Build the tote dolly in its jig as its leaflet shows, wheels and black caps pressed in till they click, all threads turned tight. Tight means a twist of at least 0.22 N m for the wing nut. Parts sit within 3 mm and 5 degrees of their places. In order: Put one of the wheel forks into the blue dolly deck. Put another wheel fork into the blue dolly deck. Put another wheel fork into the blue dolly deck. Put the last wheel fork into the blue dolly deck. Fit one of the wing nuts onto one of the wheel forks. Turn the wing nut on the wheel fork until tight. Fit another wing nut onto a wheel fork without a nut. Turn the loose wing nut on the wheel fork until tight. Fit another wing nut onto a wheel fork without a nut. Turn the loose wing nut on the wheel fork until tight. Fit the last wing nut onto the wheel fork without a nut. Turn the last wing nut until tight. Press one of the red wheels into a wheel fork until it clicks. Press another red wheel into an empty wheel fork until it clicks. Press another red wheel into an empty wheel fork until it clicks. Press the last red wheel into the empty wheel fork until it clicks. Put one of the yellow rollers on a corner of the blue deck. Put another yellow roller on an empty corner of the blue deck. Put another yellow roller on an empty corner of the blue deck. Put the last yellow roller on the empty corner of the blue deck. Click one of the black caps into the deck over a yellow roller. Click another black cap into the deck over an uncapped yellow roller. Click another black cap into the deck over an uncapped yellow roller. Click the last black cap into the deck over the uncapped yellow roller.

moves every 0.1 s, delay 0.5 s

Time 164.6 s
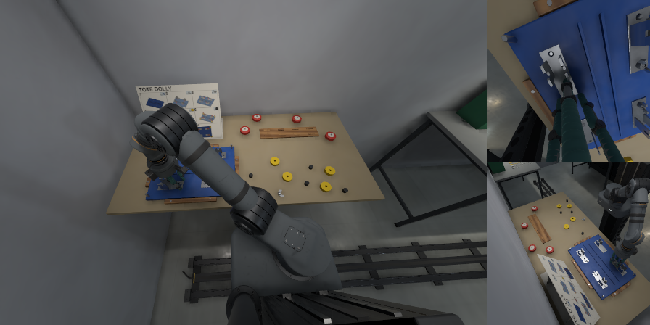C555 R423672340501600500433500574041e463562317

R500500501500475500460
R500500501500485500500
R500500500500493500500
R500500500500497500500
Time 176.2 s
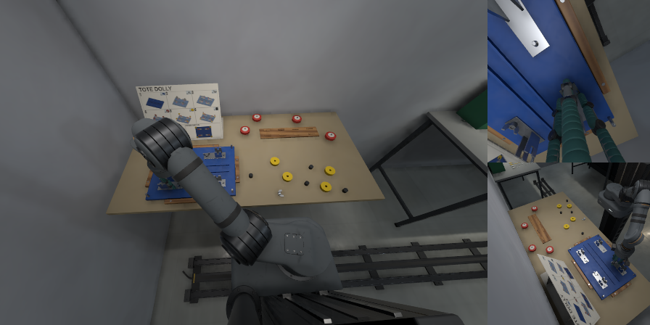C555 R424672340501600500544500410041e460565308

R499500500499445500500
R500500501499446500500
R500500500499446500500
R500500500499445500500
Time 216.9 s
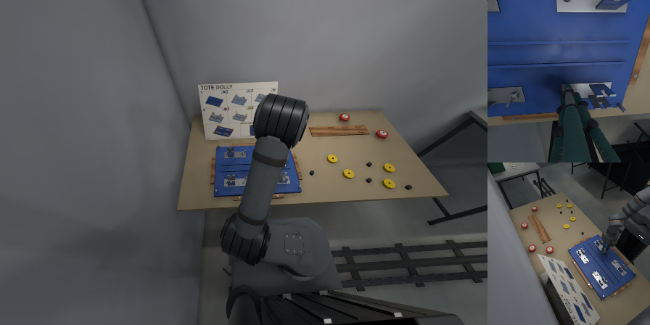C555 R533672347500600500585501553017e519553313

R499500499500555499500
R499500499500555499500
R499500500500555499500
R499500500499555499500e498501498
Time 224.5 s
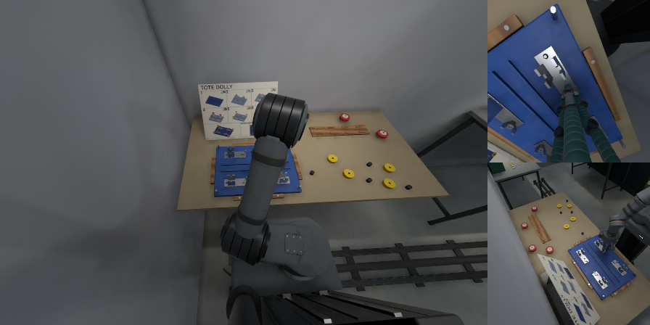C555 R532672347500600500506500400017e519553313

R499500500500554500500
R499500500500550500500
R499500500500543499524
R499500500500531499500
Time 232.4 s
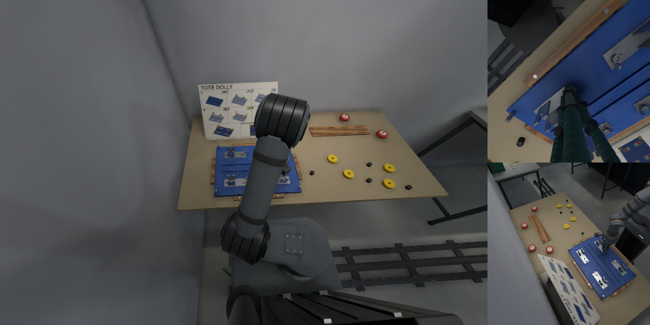C555 R533673346499600500400499506018e520553312

R500500500500473500500
R500500500500459500500
R500500500500450500500
R500500500500446500500
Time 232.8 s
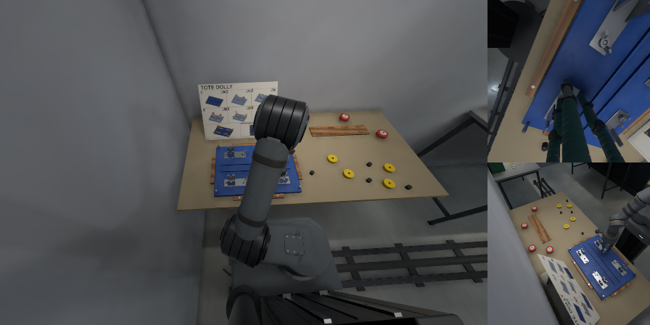C555 R533672347500600500403500523041e519553312

R500500500500445500500
R500500500500445500500
R500500500499446501500e500501498
R500500500499446501500
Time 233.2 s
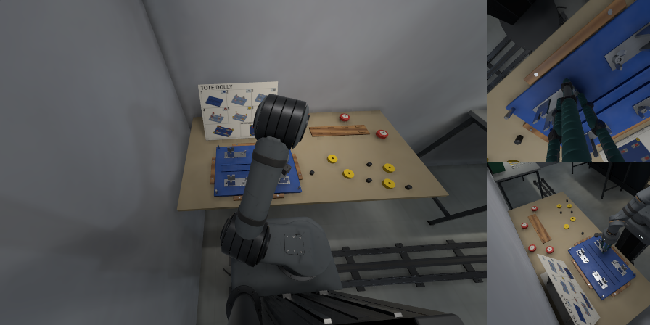C555 R533672347500600500409500458041e519553312

R500500500500445500500
R500500501500445500500
R500500500500445501500
R500500500500446501500
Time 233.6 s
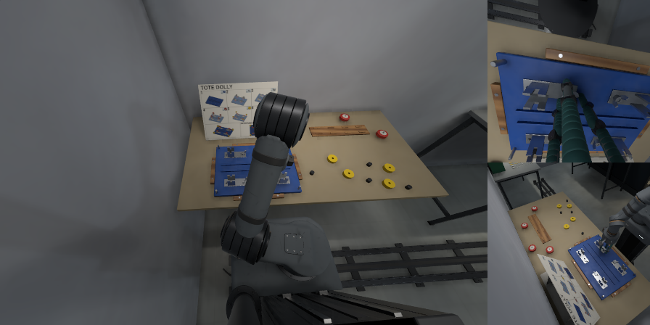C555 R533672346500600500460500408041e519553312

R500500500500446500500e499502497
R500500501500445500500
R499500500500445501500
R500500500500445501500
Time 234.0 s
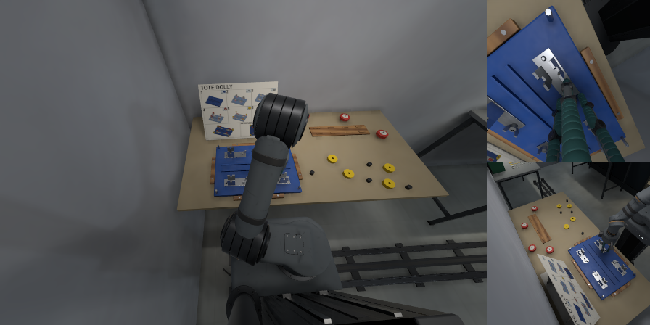C555 R533672347500600500541500409041e519553313

R500500500500445500500
R500500500500446500500
R500500500500446500500e500502499
R500500501500445500500
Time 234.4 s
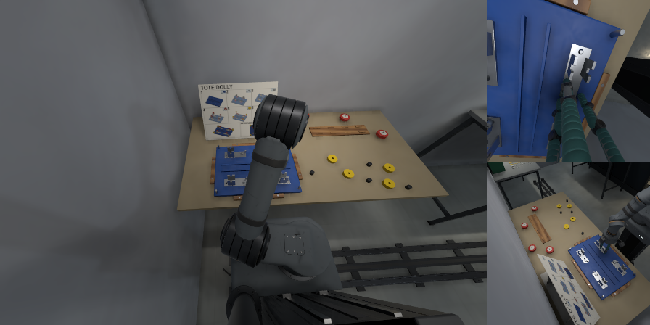C555 R533672347500600500595500469041e519553312

R500500500500445500500
R500500500500445500500
R500500500499446500500
R500500500499448500500e499502498
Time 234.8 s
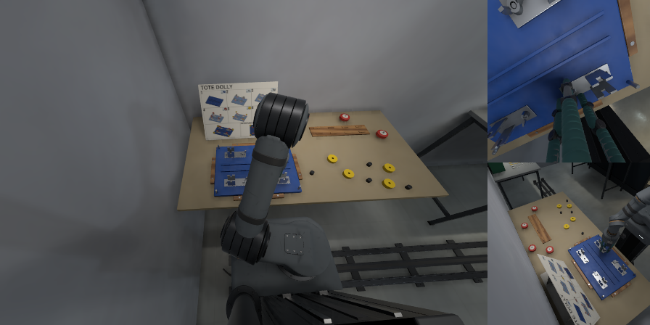C555 R533673347500600500582500558041e519553312

R500500500500451501500
R500500500500462501500
R500500501500474500460
R500501501500485500500
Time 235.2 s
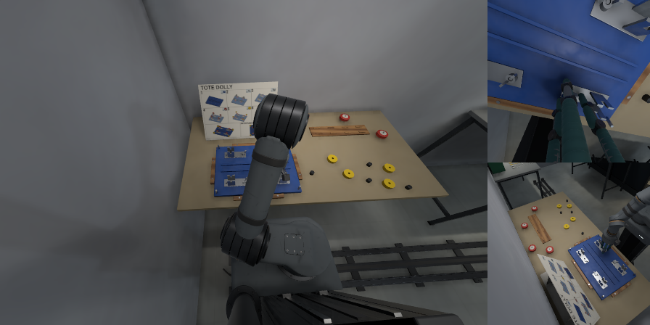C555 R533672347500600500523500597041e519553313

R500500499500493500500
R500500499
hold
R500500500500500500500
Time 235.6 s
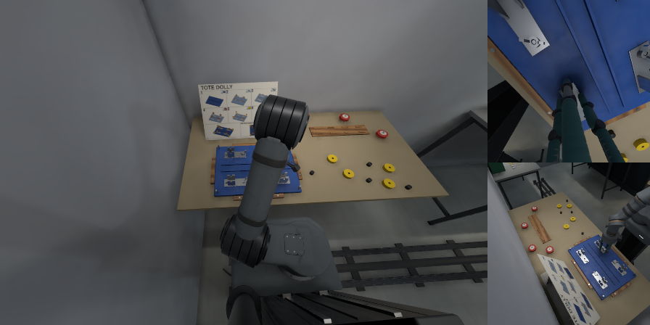C555 R533672347500600500466500594039e519553312

hold
R500500500500503500500
R500500500500519500500
R500500500501536500500
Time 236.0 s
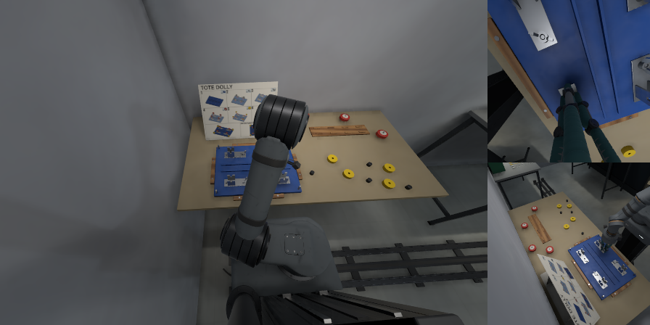C555 R533672347500600500460500591018e519553312

R500500500501545500500
R500500500500549499500
R500500500500551499500
R500500500500551499500
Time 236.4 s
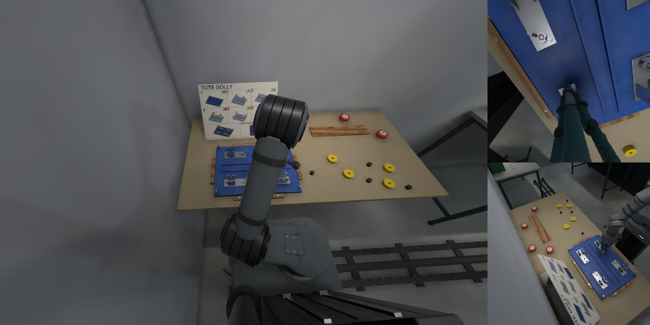C555 R533673347500600499478500598017e519553313

R500500500501551499500e499502496
R500500500501551499500
R500500500500551499500
R500500500500551500500
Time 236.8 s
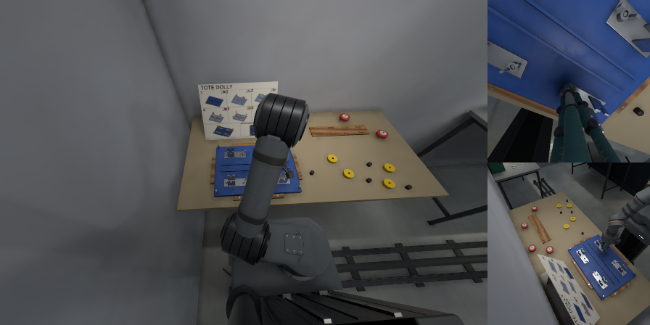C555 R533673347500600499550501587017e519553313

R500500500500551500500
R500500500500551499500
R500500500500551499500
R500500500500551499500
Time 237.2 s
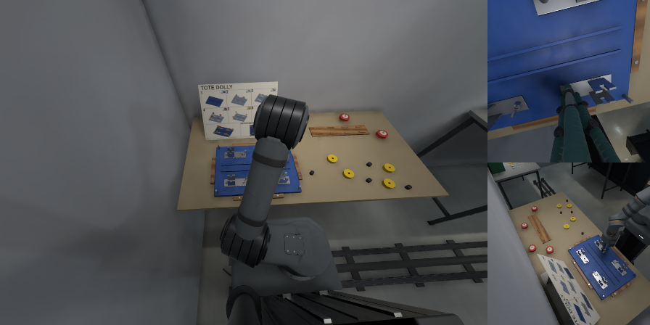C555 R533673347500600500593500537017e520553313

R500500500500551499500e499503498
R500500500500551499500
R501500500500551499500
R501500500500551499500
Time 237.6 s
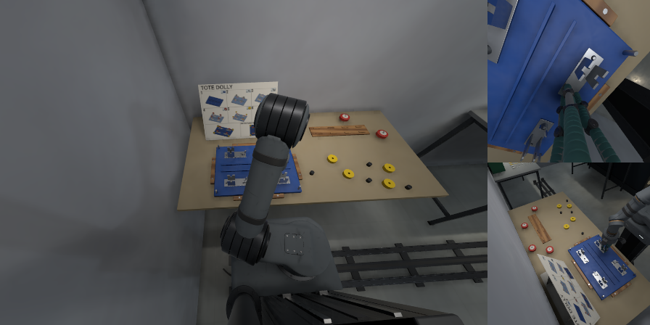C555 R533673346499600500592501461017e520553313

R501500500499551499500
R501500500499551499500
R501500500499551499500
R501500500499551499500
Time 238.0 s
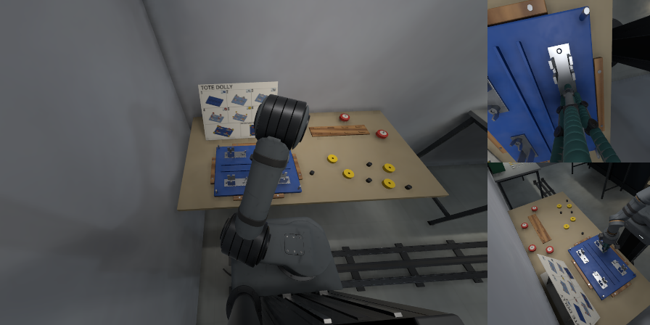C555 R533673346499600500539501408017e520553312

R501500500499551499500e499502499
R501500500499550499500
R501500500499546499500
R500500500499540500500
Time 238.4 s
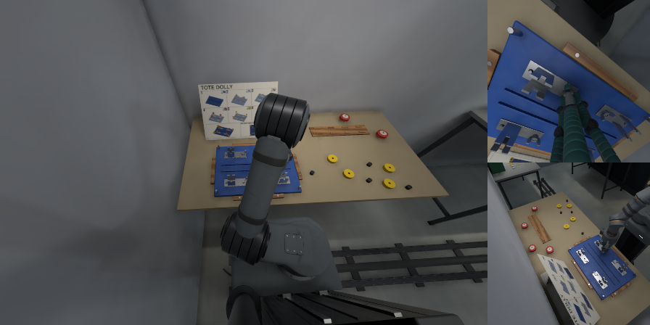C555 R533673347499600501464500407017e520553312

R500500499499530500500
R500500499499520500500
R500500499499512500500
hold
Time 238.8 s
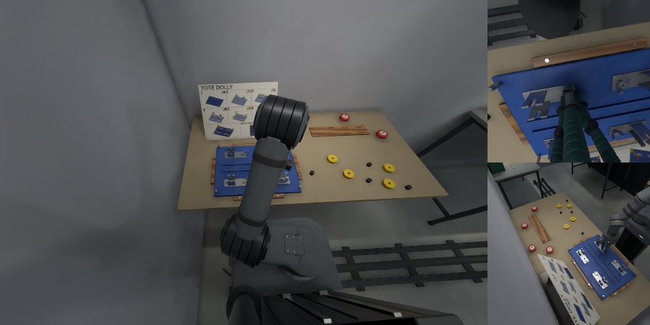C555 R533673347500600501411500455017e519553312

hold
R500500499499503501514
hold
hold
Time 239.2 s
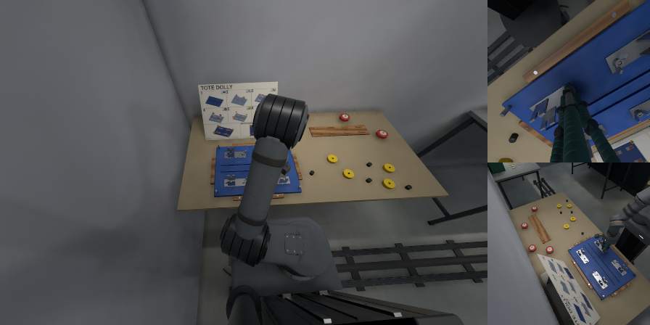C555 R532673347500600501401501483017e519553312

R501500499499501500500
hold
hold
hold
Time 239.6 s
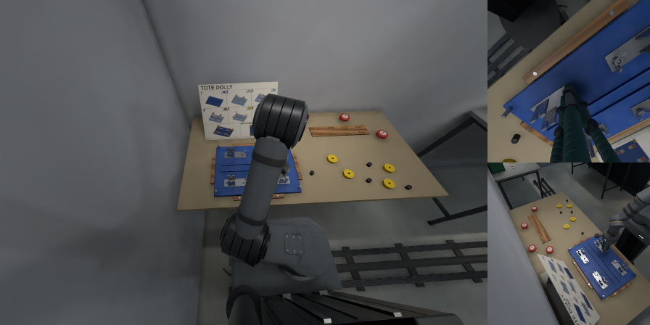C555 R532673347500600501401500485021e519553312

hold
R500486500
R501471501
R504461505502496501500
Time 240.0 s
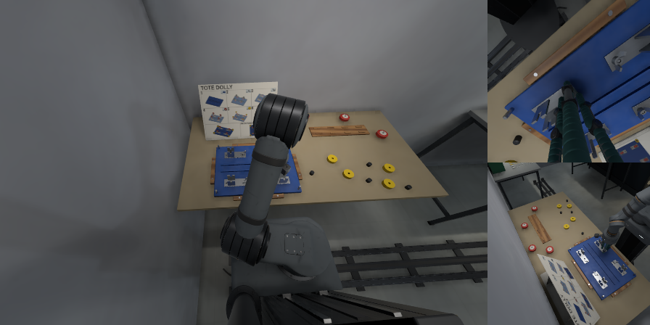C555 R532673347500600500401500486031e519553313

R507460510504492503540
R511471517506488504540
R515485522507485504540
R516495524508484504540e514506505
R516499525510484504539
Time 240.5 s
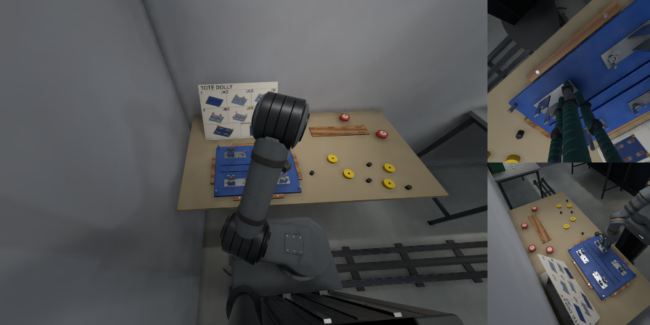C555 R533665347500600501401500485031e517548307

R515500523511484504500
R516500524511484503500
R516500524511484502500
R516500524512485501500
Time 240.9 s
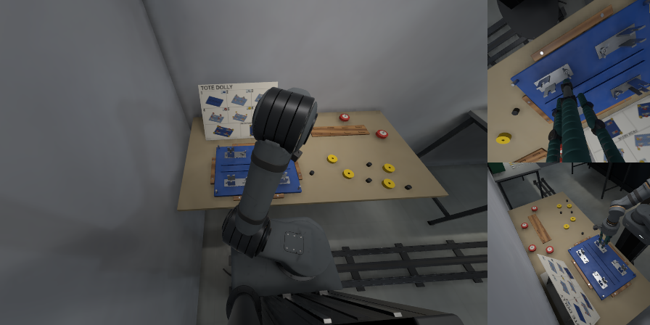C555 R539654356493599511407497463053e521547306

R516500523512485501500
R515500523512485501500
R516501524513486500500
R516501524513486499500
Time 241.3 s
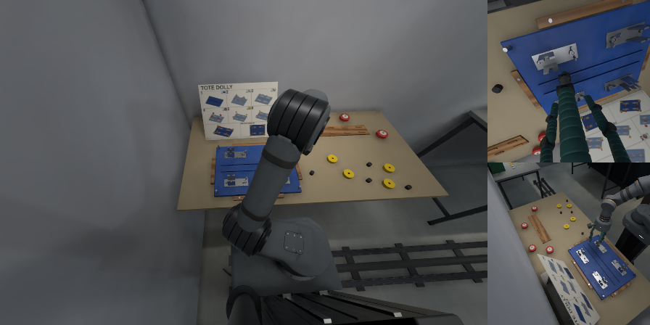C555 R545654366484596523419500441083e528550310

R515500523513486499500
R516501524514486499500
R516501524514486499500
R516500523514487498500
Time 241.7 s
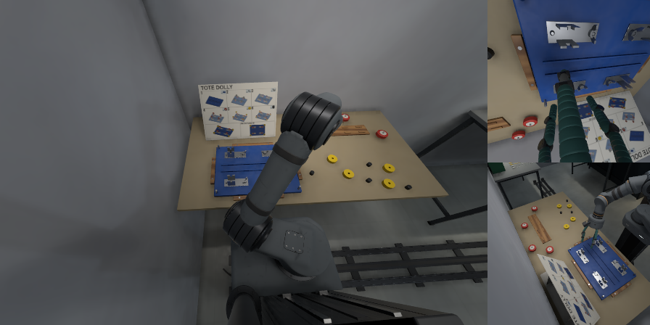C555 R552654375477591534432510427083e537555314

R515500524515487497500e518521507
R515501524515488497500e518523507
R515501523515489497500e519523508
R515501524515489496500e519523510
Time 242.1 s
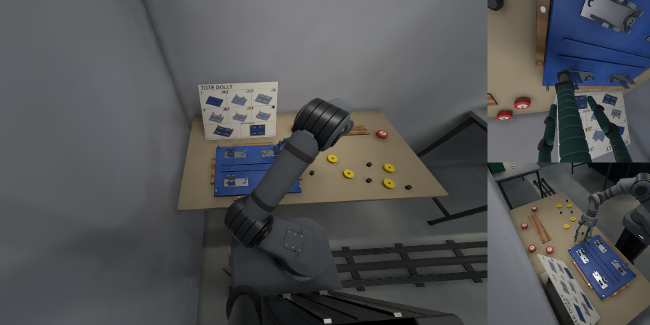C555 R559654386470584545450526418083e546562319

R515501524515489496500e518524510
R515501524516489495500e518525510
R516501524516490495500e518526510
R516500524516491495500
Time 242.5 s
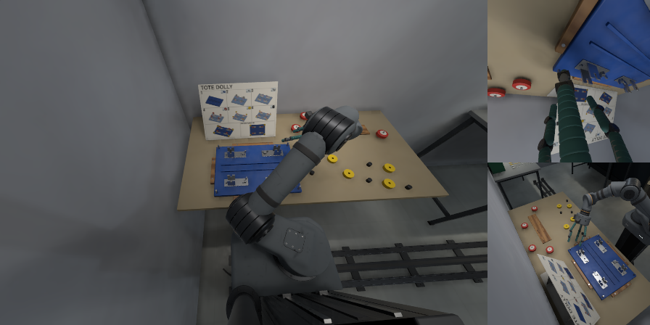C555 R565654396463575555467545417083e554572323

R515502524516491495500
R515504524516491494500
R515508524517492494500
R515511524517493494500
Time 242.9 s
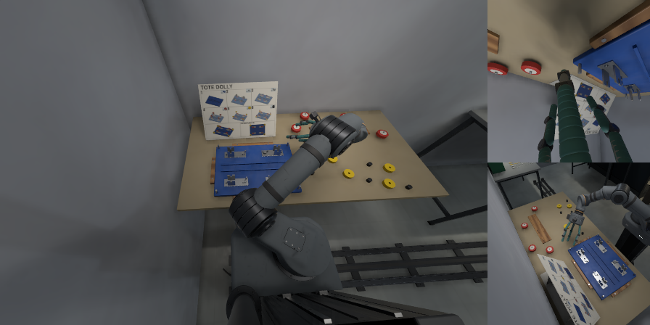C555 R573654408457563565487567427083e562582328

R515514524517494494500
R515516523516494493500
R513517519514495494500
R510515515511497496500
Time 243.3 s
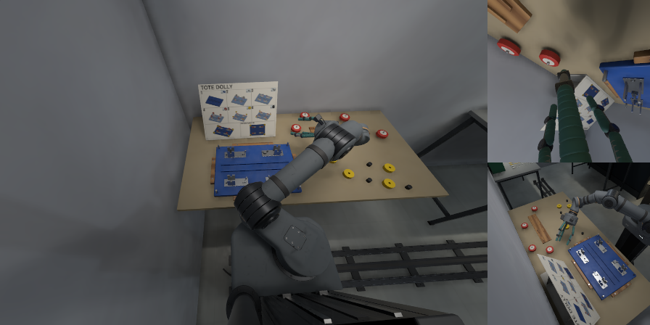C555 R579656419452550572503583444083e571595334

R506509509506499498500
R502503503502501499500
hold
hold
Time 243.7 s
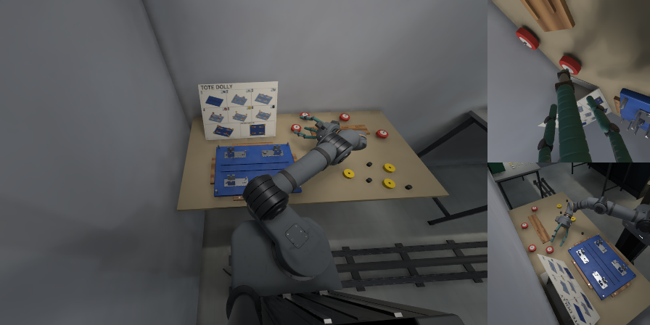C555 R586662428448537577516593466083e580611340

R495507509
R491513517500500499500
R490513517
R494509511
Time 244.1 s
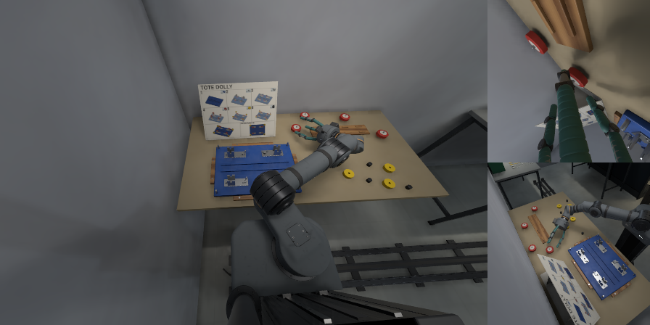C555 R587665431448534579518594472083e582615342

R495506508
R496505506
R497504504
R499502502
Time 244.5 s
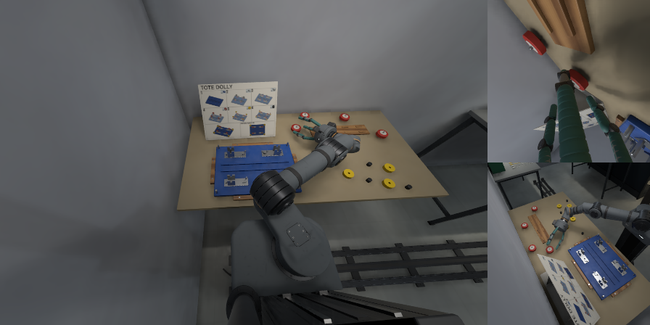C555 R585668435448534579519594472083e580618345

hold
hold
R500500500500500500460
R500500500500500500460
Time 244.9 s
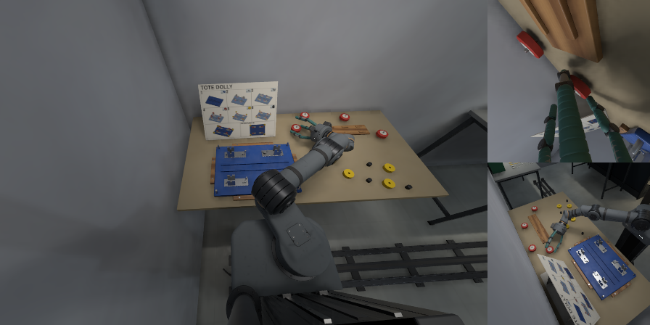C555 R582671438449534579519594471083e579620346

R500500500500500500460
R500500500500500500460
R500500500500500500460
R500500500500500500460
R500500500500500500460
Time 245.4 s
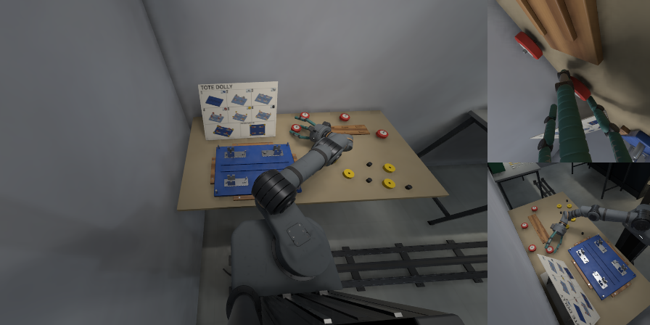C555 R582671439449534579519594472080e579620347

hold
hold
hold
hold
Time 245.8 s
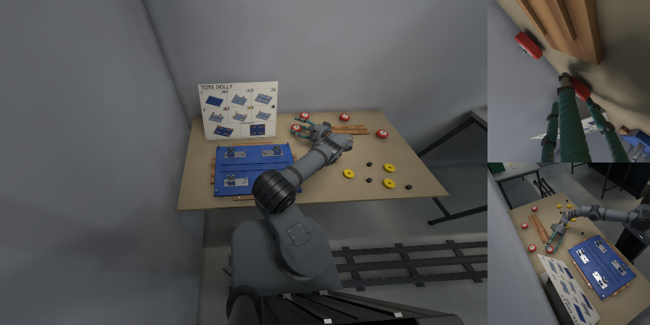C555 R582671439449534579519594471069e579620347

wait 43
R499485500
R497470499498500500500
R487462493493500499500
R476464488489500498500
R467474484485501497500e464455489
R462485482482501496500
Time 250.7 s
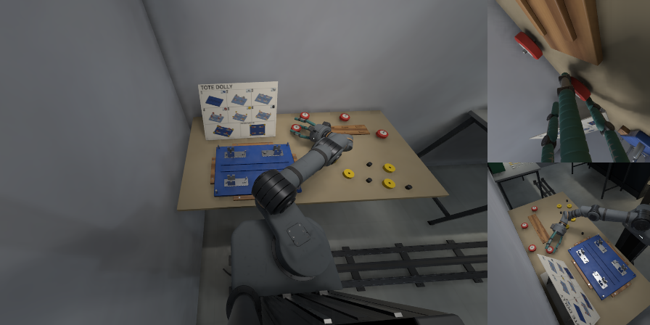C555 R582669438449534579519594472069e579619346

R460493481481501496500
R461498481480502496500
R461500481480502495500
R460500481481502495500
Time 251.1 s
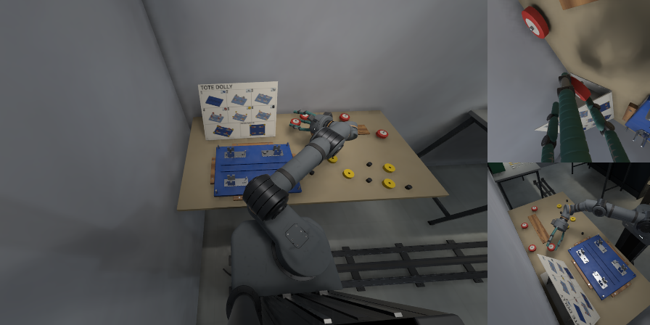C555 R571654433452550572521586455069e568600342

R459499481481503495500
R460500481481503494500
R461500481481503494500
R461500482481504494500e467486504
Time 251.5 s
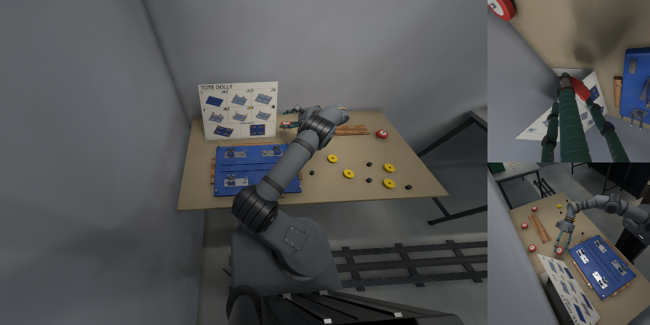C555 R556653426457569559524571434069e552584339

R460500482481504494500e468491507
R459500482482504493500
R461500482483504493500
R461500481482504493500
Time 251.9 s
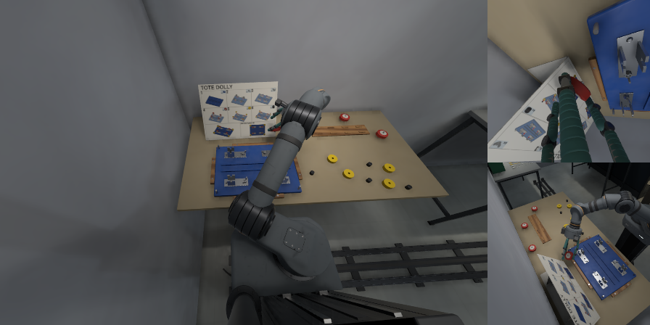C555 R537652417467587537524546414069e537573339

R461500482482505493500
R460500483483505492500
R460501482483505492500
R460501481483505492500
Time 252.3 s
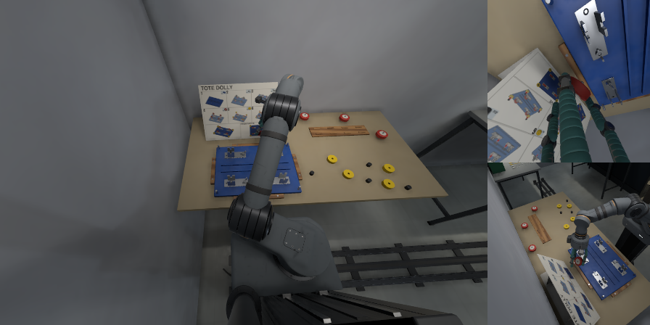C555 R522653410477596517522523405069e523570342

R461501482484504492500
R463500483484504492500
R468500485486504493500
R474501489490503494500
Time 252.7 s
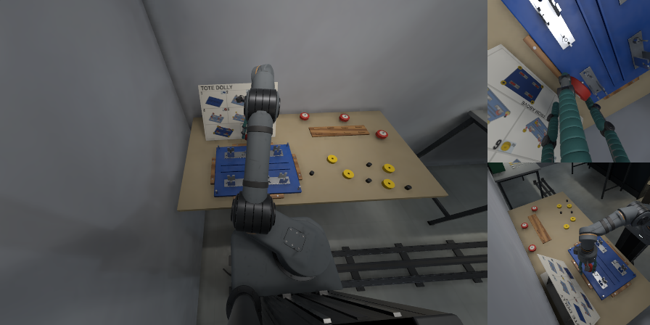C555 R504653402489599493515495401069e511571349

R485501493494502497500
hold
hold
hold
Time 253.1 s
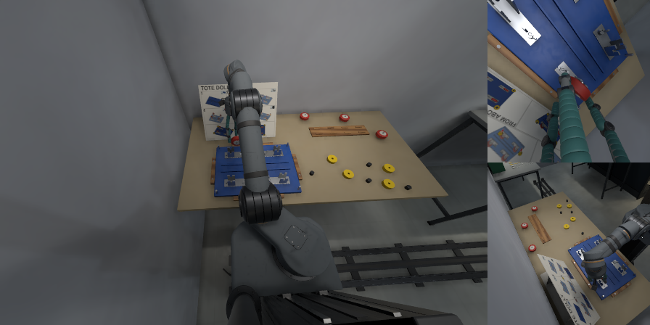C555 R487653393501595469506469405069e501578358

hold
hold
hold
hold
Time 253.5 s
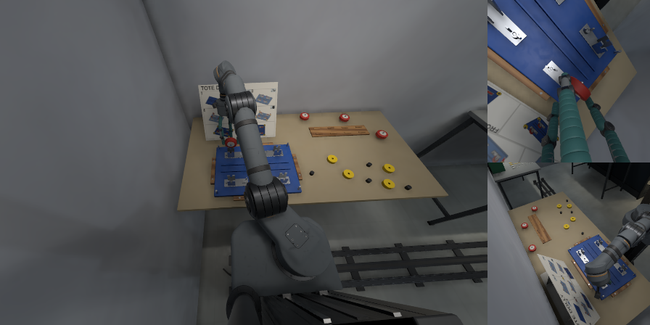C555 R485653392502594466504466406069e499582361

hold
hold
hold
hold
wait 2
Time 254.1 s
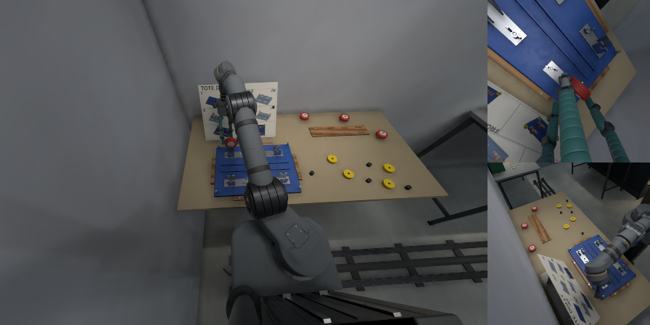C555 R485653392502594466504466406069e499581361

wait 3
R497505499500500501500
R495511497499500501500
R496511497
R499509500
R500507501
R500508500
R499509500e498507498
R500510500
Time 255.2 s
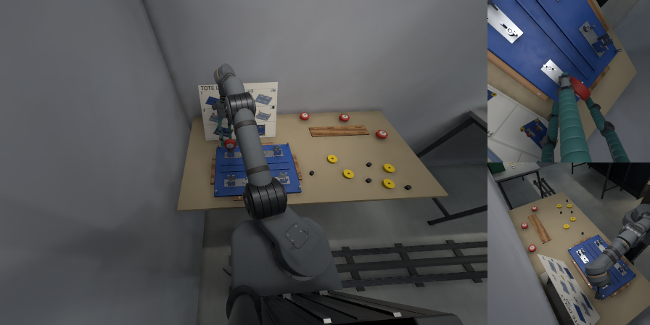C555 R483657391502594465505465407069e498583361

R500512500
R500515500
R500516500
R500515500
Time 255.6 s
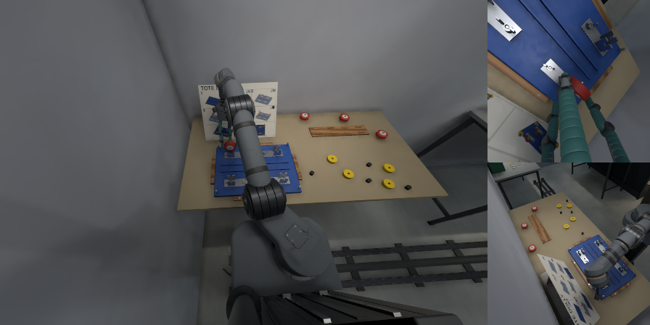C555 R483660392501594465505465406069e498585361

R500512500
R500509500
hold
R499505500
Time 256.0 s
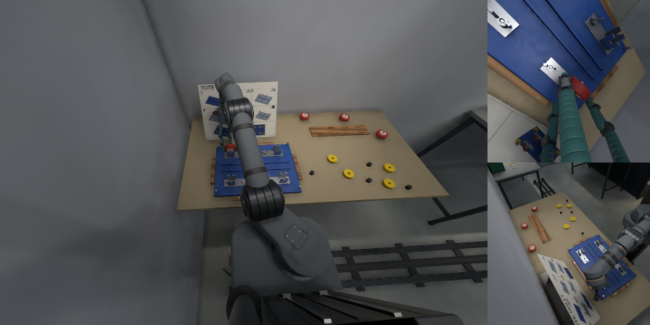C555 R483666392501594465505465407069e497588362

hold
hold
hold
hold
